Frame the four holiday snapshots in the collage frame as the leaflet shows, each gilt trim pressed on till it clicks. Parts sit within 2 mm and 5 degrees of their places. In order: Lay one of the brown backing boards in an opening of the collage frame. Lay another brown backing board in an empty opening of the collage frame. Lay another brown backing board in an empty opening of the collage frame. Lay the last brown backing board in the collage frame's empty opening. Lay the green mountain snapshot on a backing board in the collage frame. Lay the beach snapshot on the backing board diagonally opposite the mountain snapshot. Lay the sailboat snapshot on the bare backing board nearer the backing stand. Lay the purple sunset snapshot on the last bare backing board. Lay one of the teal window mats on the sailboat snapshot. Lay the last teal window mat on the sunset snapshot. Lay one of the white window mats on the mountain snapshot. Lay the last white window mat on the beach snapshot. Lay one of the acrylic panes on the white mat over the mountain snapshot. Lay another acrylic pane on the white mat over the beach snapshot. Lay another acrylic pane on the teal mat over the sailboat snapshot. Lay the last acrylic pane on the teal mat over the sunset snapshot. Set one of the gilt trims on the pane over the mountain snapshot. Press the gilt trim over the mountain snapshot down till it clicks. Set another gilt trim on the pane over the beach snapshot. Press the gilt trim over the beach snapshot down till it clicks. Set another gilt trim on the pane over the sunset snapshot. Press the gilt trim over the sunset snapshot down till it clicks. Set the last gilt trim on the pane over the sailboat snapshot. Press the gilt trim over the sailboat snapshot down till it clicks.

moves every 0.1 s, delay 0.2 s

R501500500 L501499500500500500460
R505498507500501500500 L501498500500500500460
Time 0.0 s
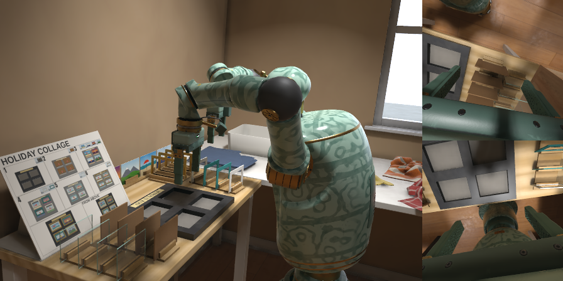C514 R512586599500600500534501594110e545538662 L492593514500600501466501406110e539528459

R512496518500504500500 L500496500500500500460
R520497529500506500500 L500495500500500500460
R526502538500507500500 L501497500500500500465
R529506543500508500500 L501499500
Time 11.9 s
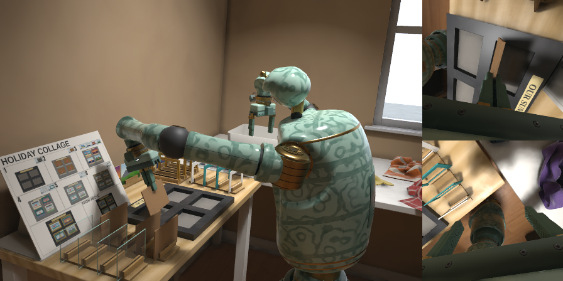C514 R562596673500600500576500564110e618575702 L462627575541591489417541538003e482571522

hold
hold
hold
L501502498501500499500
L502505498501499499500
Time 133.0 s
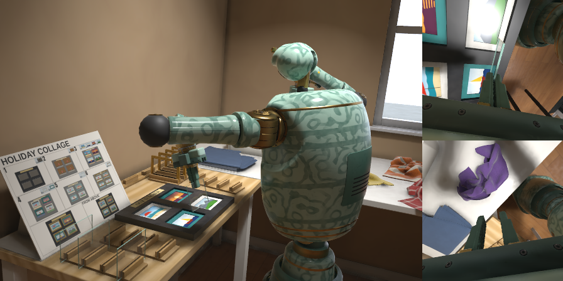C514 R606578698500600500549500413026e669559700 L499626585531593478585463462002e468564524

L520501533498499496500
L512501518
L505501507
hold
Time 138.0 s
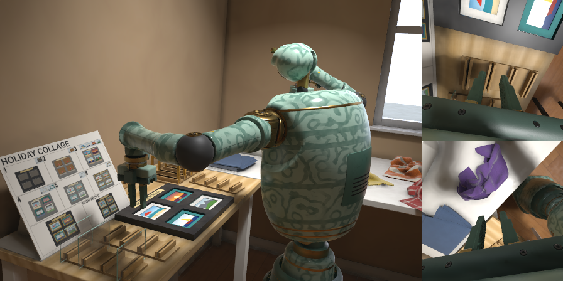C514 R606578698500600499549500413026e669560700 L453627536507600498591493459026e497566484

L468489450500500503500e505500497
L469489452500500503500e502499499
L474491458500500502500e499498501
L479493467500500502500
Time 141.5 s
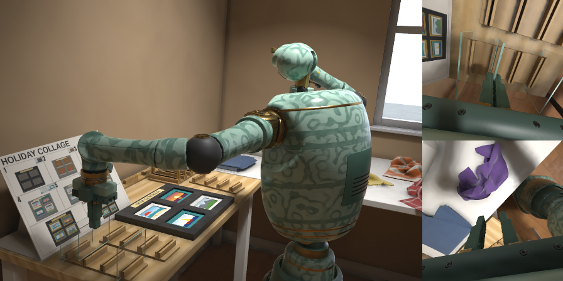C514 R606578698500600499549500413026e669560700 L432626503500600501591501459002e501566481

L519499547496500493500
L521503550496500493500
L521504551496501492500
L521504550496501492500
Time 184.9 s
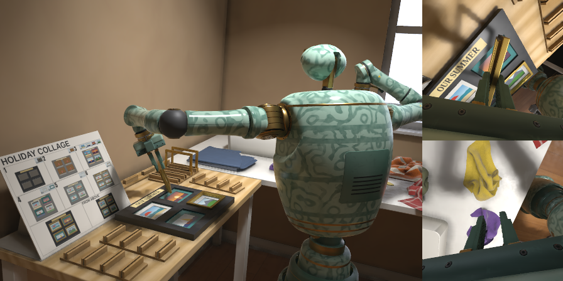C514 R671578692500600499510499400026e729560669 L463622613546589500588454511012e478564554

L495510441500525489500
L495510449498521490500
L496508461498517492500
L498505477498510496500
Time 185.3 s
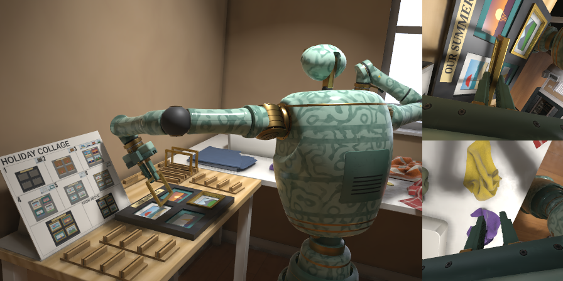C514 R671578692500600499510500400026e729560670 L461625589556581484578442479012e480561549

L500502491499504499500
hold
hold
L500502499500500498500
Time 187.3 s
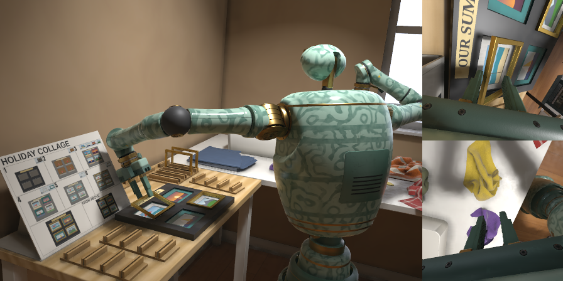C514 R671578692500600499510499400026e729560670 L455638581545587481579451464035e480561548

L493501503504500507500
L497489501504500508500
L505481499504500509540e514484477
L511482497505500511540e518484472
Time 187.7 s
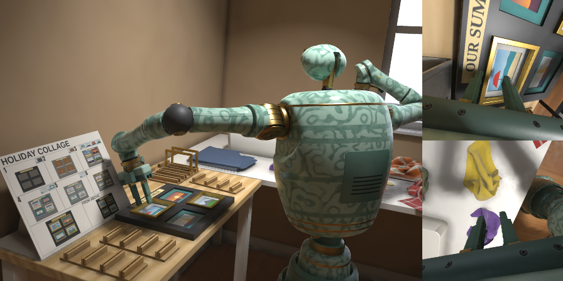C514 R671578692500600499510499400026e729560670 L453642582535593486584462462035e481559546

L513490496506500512540
L514494496506500513535
L514495496506500513500
L513495497506500512500
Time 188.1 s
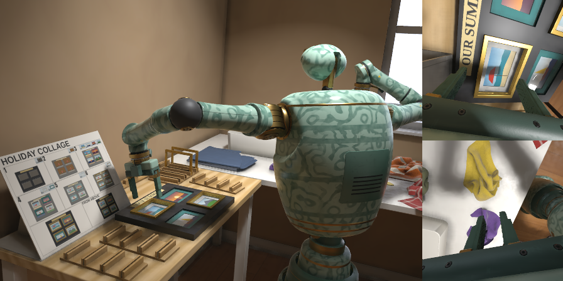C514 R671578692500600499510500400026e729560670 L457636581520598492589479460092e488553535

L510496498505500509500
L506497499503500505500
hold
hold
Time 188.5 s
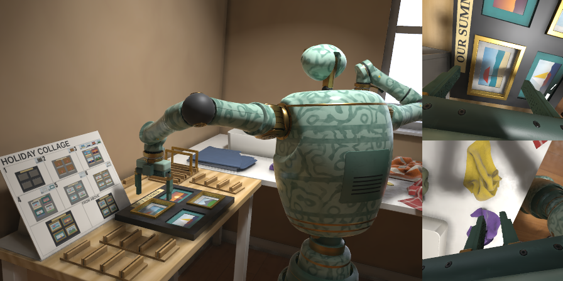C514 R671578692500600499510499400026e729560670 L462635580503600500591498459110e497548526

hold
L499512497
L499523494
L499526494499499500500
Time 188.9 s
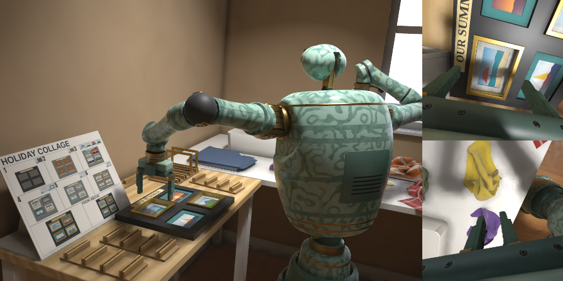C514 R671578692500600499510500400026e729560670 L462634580501600501591499459110e498547525

L499521496
L500512498
L500504500
L500500500
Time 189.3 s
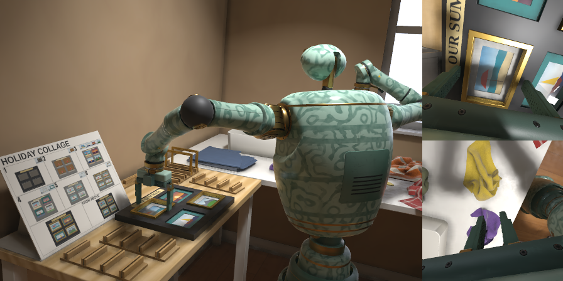C514 R671578692500600499510500400026e729560669 L462644578502600500592498460110e495550527

L500500500500500501478
hold
hold
hold
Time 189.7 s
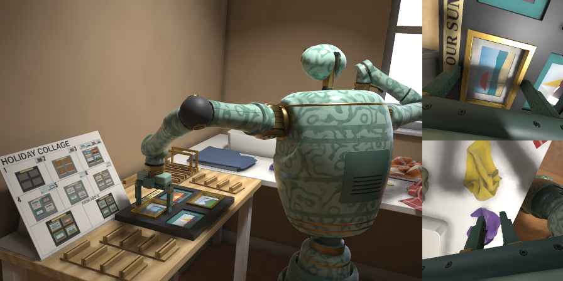C514 R671578692500600499510500400026e729560669 L462645578501600500592499460102e495550528

hold
L500501500
L500504499
L501506499
L501508499
L501510499
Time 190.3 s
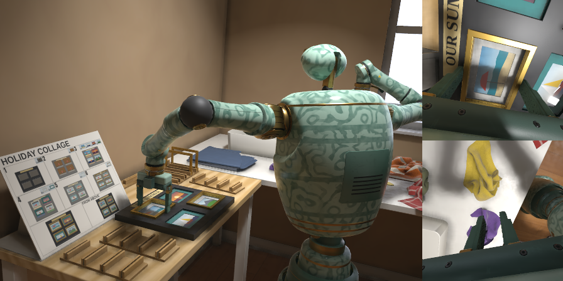C514 R671578692500600499510500400026e729560669 L462645578501600500592499460098e495550528

L501511499500501499500
L501510499
hold
L501505499e501504498
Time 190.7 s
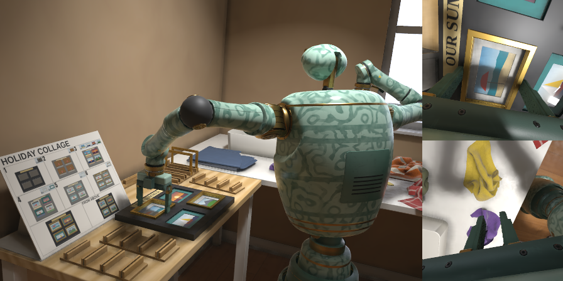C514 R671578692500600499510499400026e729559669 L462646578501600500592499460098e494550528

L501501499
L501499499
L501497499
hold
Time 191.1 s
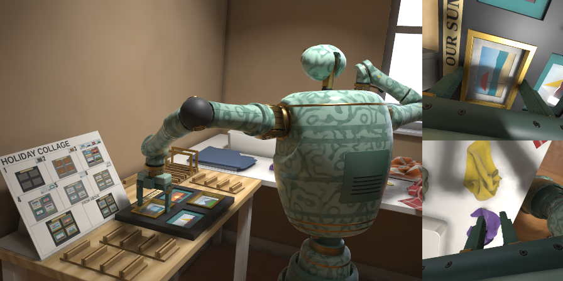C514 R670578692500600499510499400026e729560670 L462646578501600500592499460098e495551527

hold
hold
L501497499500501500512
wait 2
L500499500
L500496501
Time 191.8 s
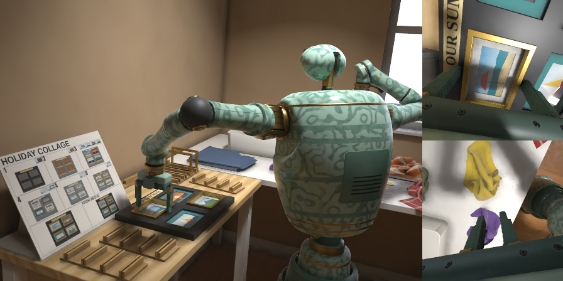C514 R671578692500600500510500400026e729560670 L462645577501600500591499460110e495551527

L500490500
L501485507500497500460
L503483520500492500460
L504485535501486500460
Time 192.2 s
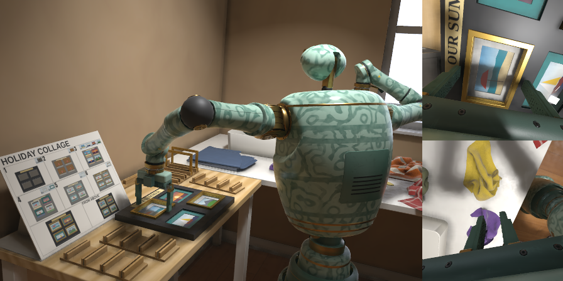C514 R670578692500600499510499400026e729560670 L462643578501600500591499459110e496550527

L504488546501482500465
L505490552500480500500
L506490554500479500500
L507490554500479500500
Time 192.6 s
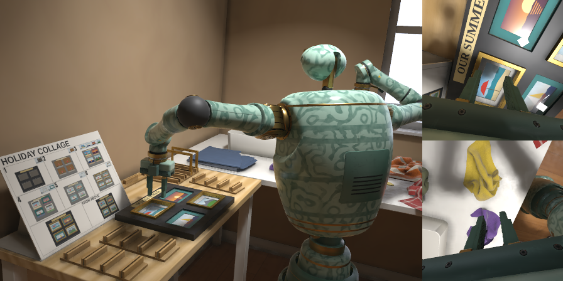C514 R671578692500600500510500400026e729560670 L463637590501600501597499476035e492551531

L506489554500479500500
L506490554501479501500
L506490554501479501500
L506490553500479500500
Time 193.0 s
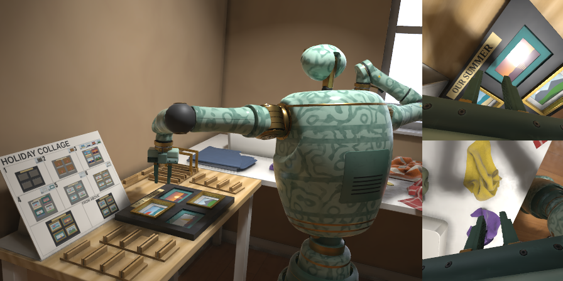C514 R671578692500600500510500400026e729560670 L466632613501600500600499506035e482559545

L506489554500479500500
L507490554500479501500e491515550
L507489553501479501500
L506489553501479501500
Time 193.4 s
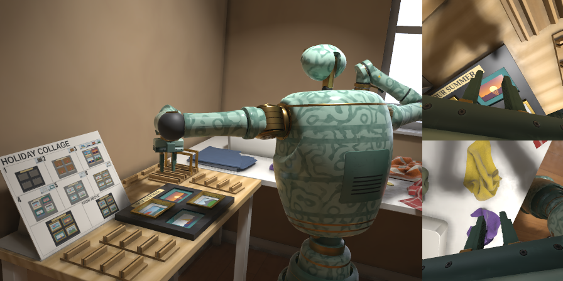C514 R671578692500600500510500400026e729560670 L468628635501600500593499536035e476569563

L506490553500479500500
L506490553500479500500
L506489553500479501500
L506489553501479501500
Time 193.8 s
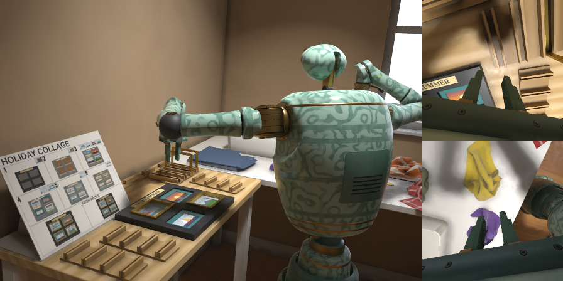C514 R671578692500600500510500400026e729560669 L471624657501600500578499563035e474573586

L506489553501479501500
L505491548501481501500
L504492539500485501500
L503495525500490501500
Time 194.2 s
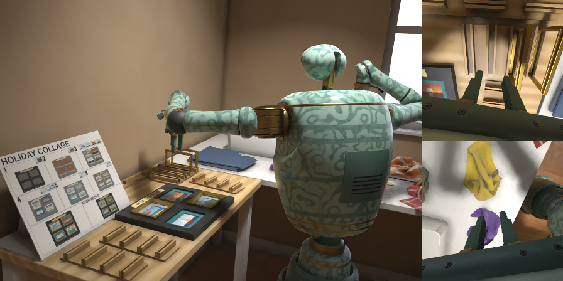C514 R671578692500600500510500400026e729560670 L474619680501600500555500584035e480573609

L501497511
L499499502501499501500
hold
hold
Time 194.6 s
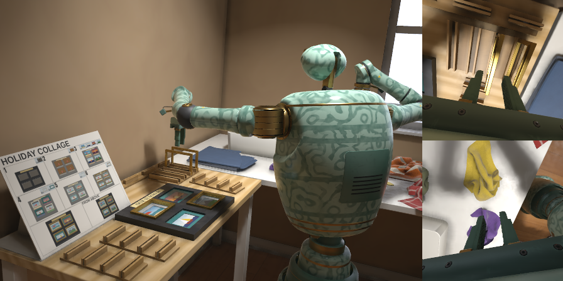C514 R671578692500600499510500400026e729560670 L475617692501600499540501591035e486571621

L499509500
L499518500
L499522499501500499500
L499522499
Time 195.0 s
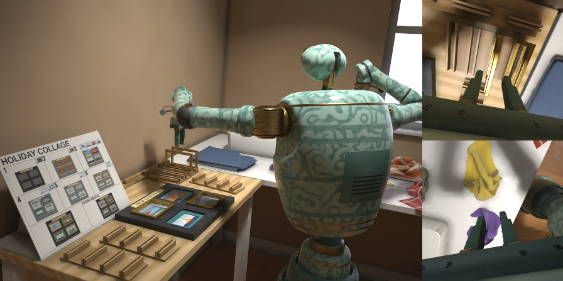C514 R671578692500600499510500400026e729560669 L475618692500600500540500591035e486571621

L499520499
L500518500500500500465
L500511500
hold
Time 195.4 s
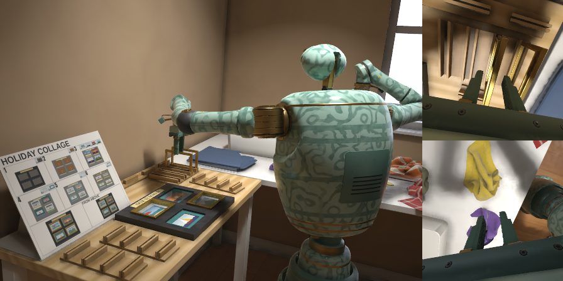C514 R671578692500600499510499400026e729560669 L474627692501600500540499592035e487576620

L500500499
L500498499
L500486499
L500474498501501500500
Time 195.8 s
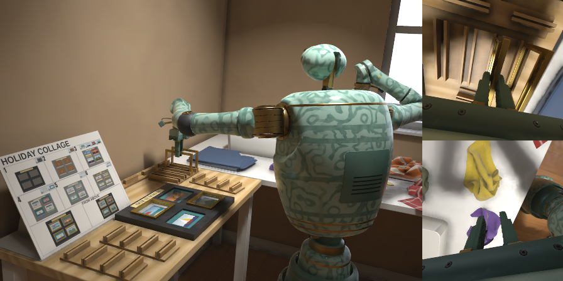C514 R671578692500600499510500400026e729560669 L474630692501600500540499592012e487578621

L501472487502508497500
L501479473504516493500
L501489462506523489500
L502498455506527488500
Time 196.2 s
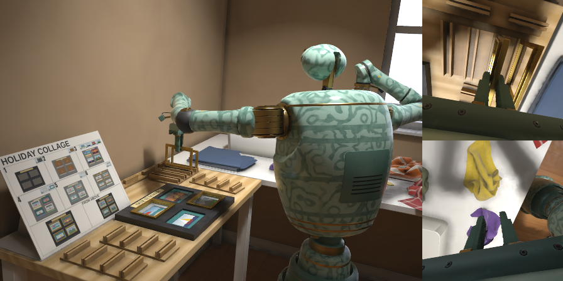C514 R671578692500600499510499400026e729560669 L475623690502600502544498590012e485574618

L503502452506529487500
L503502452507529487500
L502502452507529487500
L502502451507529487500
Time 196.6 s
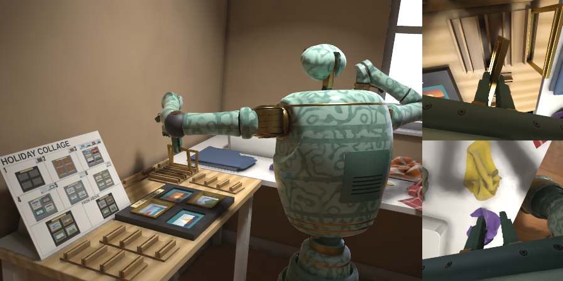C514 R671578692500600499510499400026e729560669 L475620673519598507572482567012e477575598

L502502450506529487500
L502502449506529487500
L502504448506530487500
L503505447504530487500
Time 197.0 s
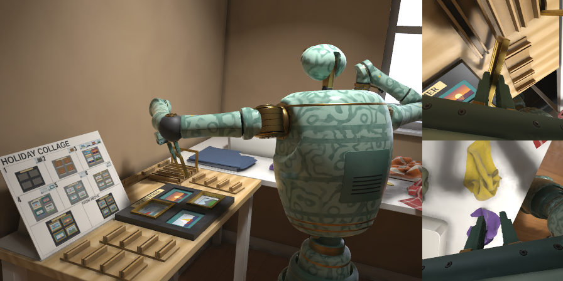C514 R671578692500600499510499400026e729560669 L476621653538592505587462530012e474573580

L502508446502530486500
L501510447501530486500
L500511455500526488500
L500510465498520491500
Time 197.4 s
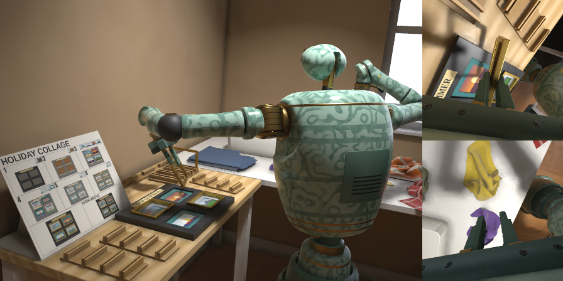C514 R671578692500600499510499400026e729560669 L477623631554584492583446490012e475571569

L500506479498511495500
hold
hold
hold
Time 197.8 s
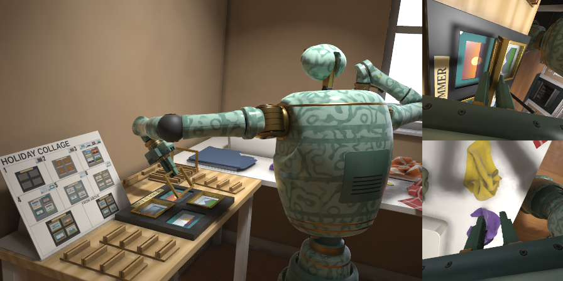C514 R671578692500600499510499400026e729560669 L477627617560576475570435469012e475571567

L501503499500501499500
L502506498
L502506498
L501505499500500500523
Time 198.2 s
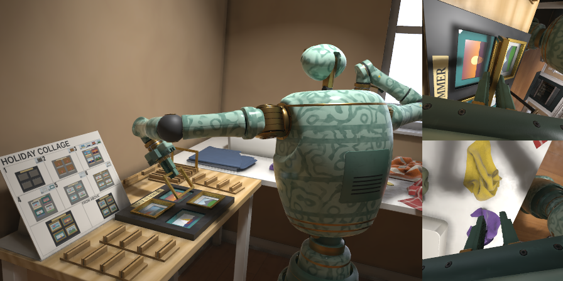C514 R671578692500600499510500400026e729560669 L477628616560576474568435468012e475571567

hold
hold
hold
L500500500
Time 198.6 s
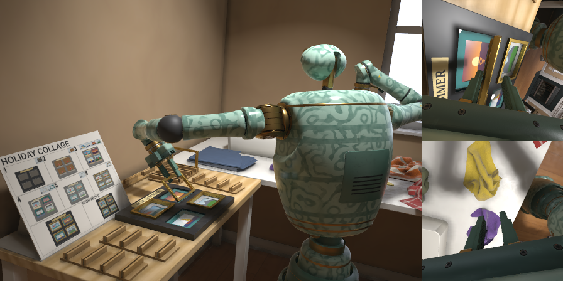C514 R671578692500600499510499400026e729560669 L477630616560576474568434468035e475572567

L497501501501500503500
L494503502502500506500
L490508504504500509500
L487514506505500510500
L489517505505500510500
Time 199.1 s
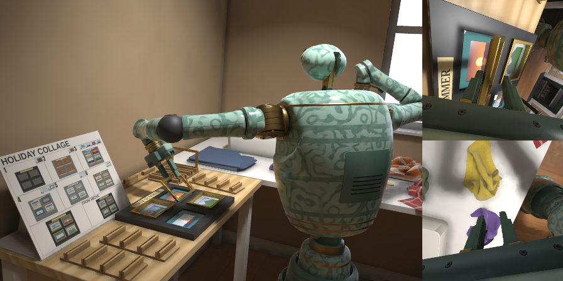C514 R671578692500600499510499400026e729560669 L475631617556579475572439467035e475571567

L495518502504500509500
L499518500504500509500
L500516500504500509500
L497510502504500508500
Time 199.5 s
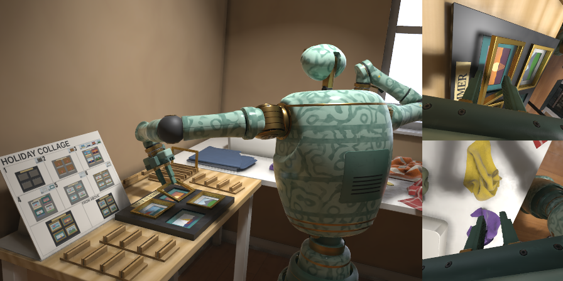C514 R671578692500600499510499400026e729560669 L472639618544587481579452463035e475572565

L494501503504500507500
L498489501504500508500
L504481499504499509540
L510483497505499511540
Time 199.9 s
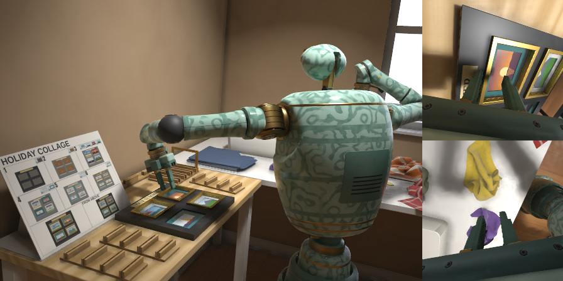C514 R671578692500600499510499400026e729560669 L470642619534593486584463461035e476571563

L513490497506500512540
L514494496506500513535
L514494496506500513500
L513495497506500511500
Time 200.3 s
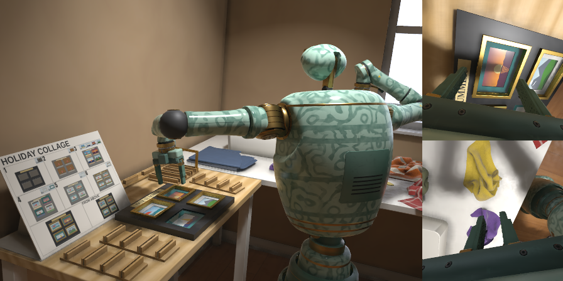C514 R671578692500600499510499400026e729560669 L475636618518598493589481459104e478565554

L511496498505500509500
L506498499503500505500
L502499499
hold
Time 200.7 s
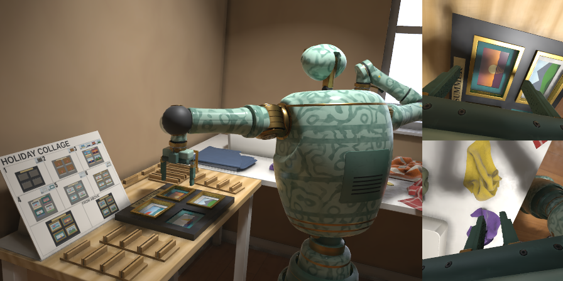C514 R671578692500600499510499400026e729560669 L480634617502600500591498459110e481561547

hold
L499511496499500501500
L498523493
L498526494
L498521497
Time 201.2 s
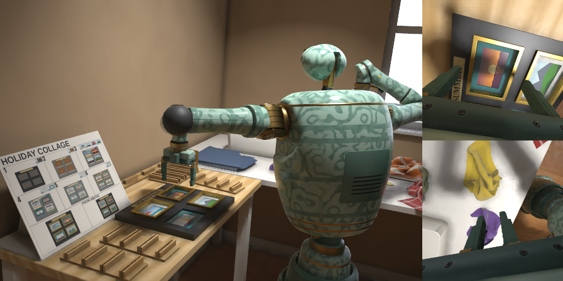C514 R671578692500600499510500400026e729560669 L480636616501600500591499459110e481560547

L499512498
hold
hold
L501499500500501500478
